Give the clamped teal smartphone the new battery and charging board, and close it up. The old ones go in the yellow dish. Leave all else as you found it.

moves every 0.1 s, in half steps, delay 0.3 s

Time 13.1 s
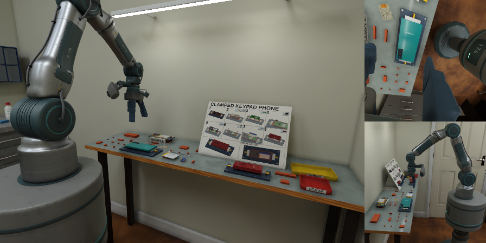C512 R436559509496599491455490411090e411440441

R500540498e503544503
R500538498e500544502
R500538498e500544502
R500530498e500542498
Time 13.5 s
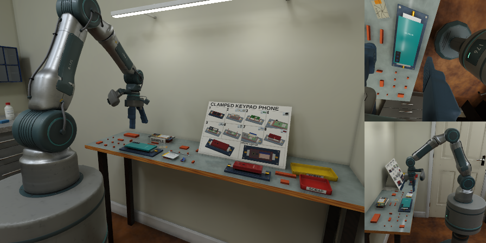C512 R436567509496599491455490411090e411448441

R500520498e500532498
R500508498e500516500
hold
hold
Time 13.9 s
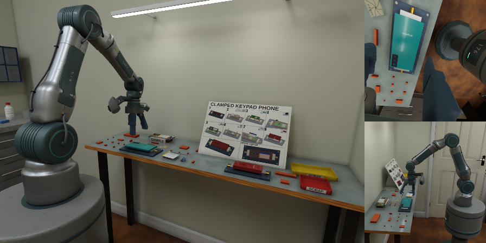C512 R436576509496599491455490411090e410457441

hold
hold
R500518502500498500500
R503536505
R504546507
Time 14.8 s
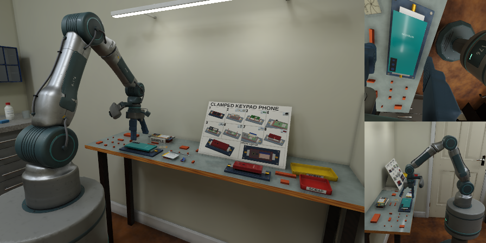C512 R436582510496599490456490411090e412461444

hold
R500496498
hold
hold
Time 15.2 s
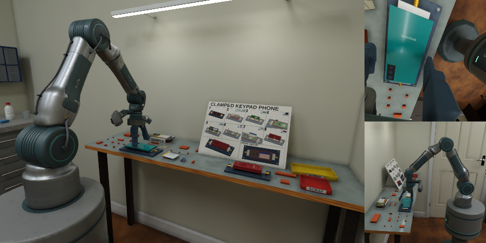C512 R437592512495599491456489411090e414464450

hold
R500514498500502500500
R502530500
R503528503
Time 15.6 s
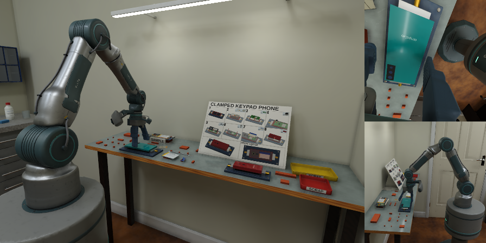C512 R437592512495599491457490410090e414464450

R503514505
R503504503
hold
R500498498
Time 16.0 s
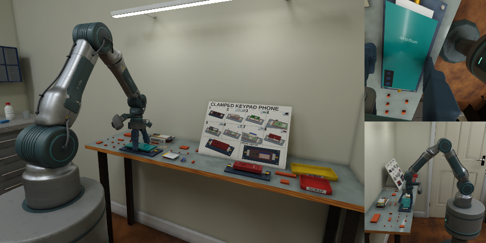C512 R437597512495599491456489411090e415466453

hold
hold
hold
R500498498500500500479
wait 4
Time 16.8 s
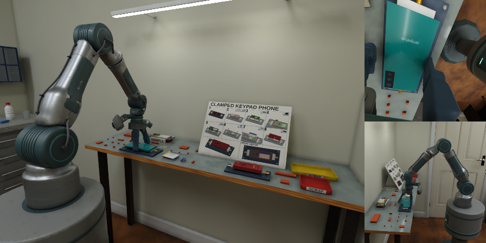C512 R438597513495599491456490411090e416467453

hold
R499498496500500500492
hold
hold
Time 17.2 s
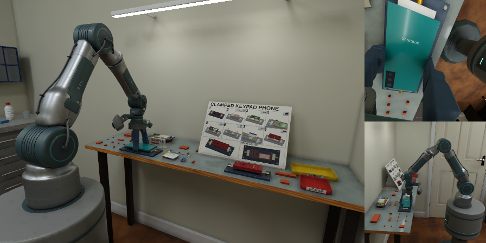C512 R438597513495599491456490411076e416467453

R499492496
R499484496
R499476496
R499468496
R500466498
R500462500
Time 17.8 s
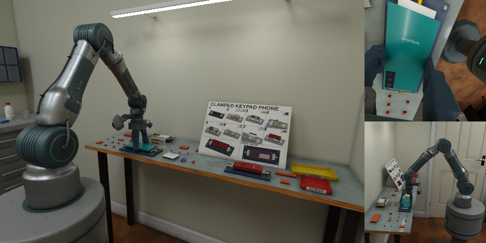C512 R438597513495599491456490411076e416467453

R500470500
hold
hold
hold
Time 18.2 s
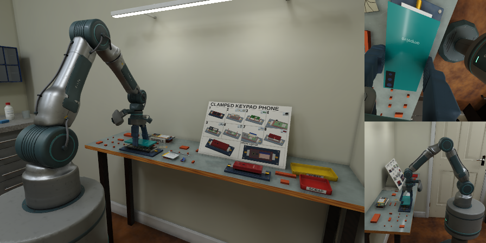C512 R438590512495599491456490411076e414464449

R482498537
R466498578
R456500599
R456500599
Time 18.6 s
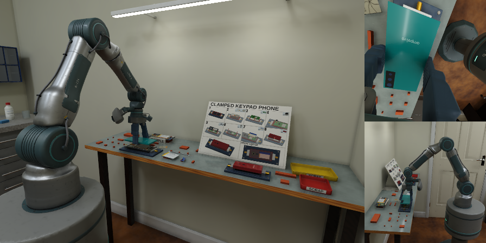C512 R438589513495599491456490411076e414464449

R458498597
R458498597
R458498597
R457500595
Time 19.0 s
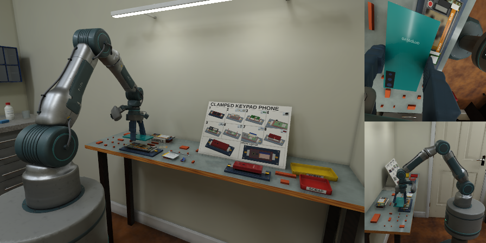C512 R430589531495599490456489411076e412471461

R459500594
R460498596502502500500
R458498597
R459500594
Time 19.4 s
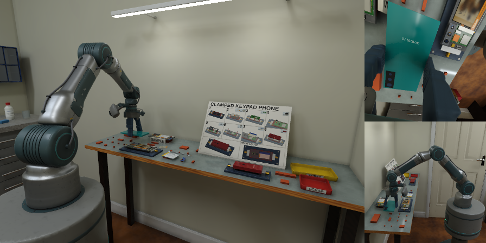C512 R420589552495599490456489411076e408482474

R465510585
R470522571
R483536541
R493544514
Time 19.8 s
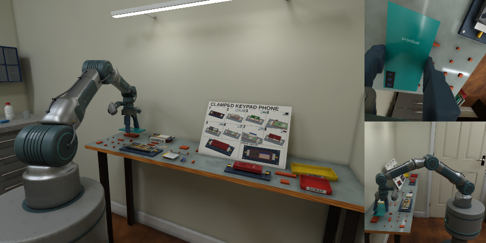C512 R411590573495599490455489411076e405498487

R500536500
R501524498
R501510498
R501502496
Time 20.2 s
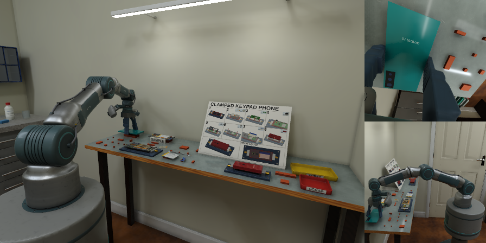C512 R407597583495599490455489411076e403514495

hold
hold
hold
hold
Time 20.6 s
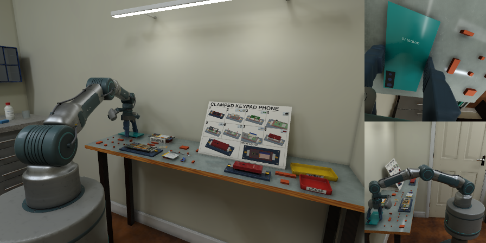C512 R407601583495599491455489411076e403515496

R501496496
R503496495
hold
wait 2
R499496496502500500514
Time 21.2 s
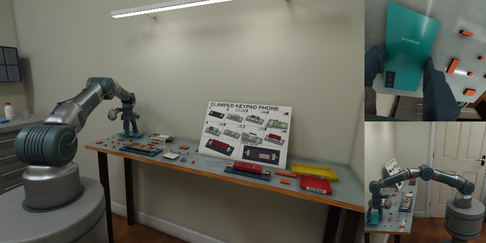C512 R407601583495599491455489411076e403514496

R499496494
R499496494
R498494492
R499484494
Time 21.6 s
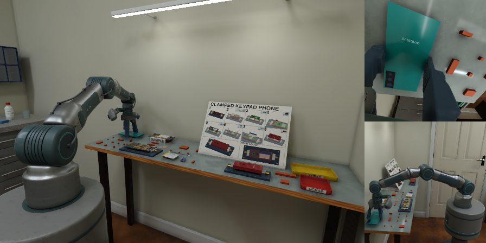C512 R407601583495600491455490411076e403514495

R501472496
R501466496
R501468496
R499478496
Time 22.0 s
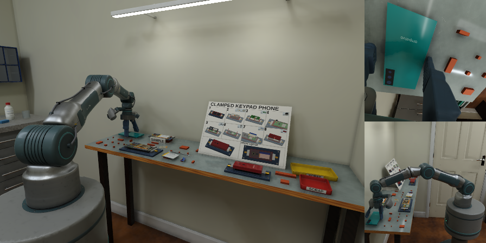C512 R407599582495600491455490411090e403512495

hold
hold
R501498498
R502494493500500502495
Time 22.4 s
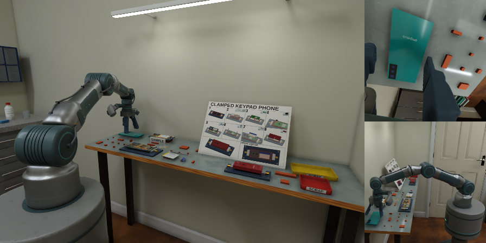C512 R407594582495600491455490411090e403509494

R509474471
R519456444
R528462419505500503500
R531484406507500504500
R534496401507500504500
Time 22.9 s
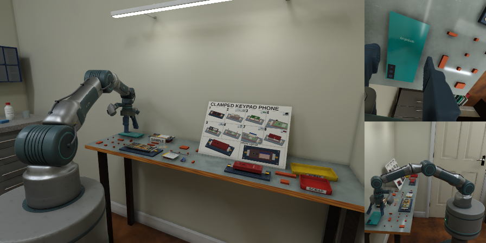C512 R408591578495599491456490411085e403506492

R531498400507500504500
R531500400506500507500
R533498399506500507500
R534498401506500507500
